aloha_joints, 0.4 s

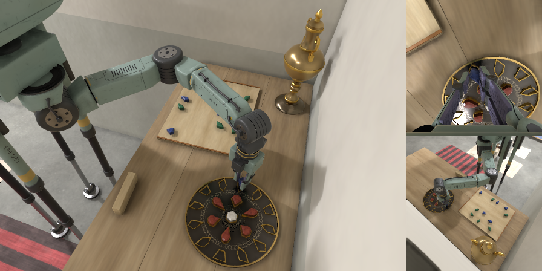R joints -57 95 88 88 -95 -93 76, 776 126 47, 0 0 -100, 95 -30 0, 21. Torso joints 602. Base. Camera 862 -341 794, -28 59 -76, 90 43 0
[-0.995, 1.660, 1.529, 1.536, -1.657, -1.617, 1.329, 0.17, 0.602, 0.000, 0.000, 0.000]

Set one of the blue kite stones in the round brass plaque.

[-0.998, 1.645, 1.539, 1.545, -1.642, -1.606, 1.316, 0.00, 0.602, 0.000, 0.000, 0.000]
